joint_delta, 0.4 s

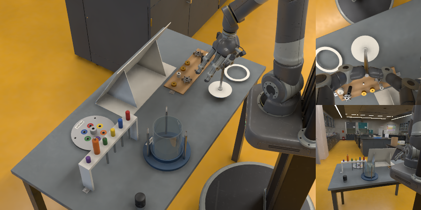R joints 41 3 -10 139 -6 44 -112, 282 -250 177, 3 3 -100, 70 71 5, 3, tips 0 -18 157, 30 112 167, 0 9 159, -30 113 166. Torso joints 750. Base. Camera 291 1197 1431, 13 -67 -73, -98 -19 0

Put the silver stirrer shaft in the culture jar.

R442444548440439637541497t500511494i500487508m500483489r500487508 B500500500
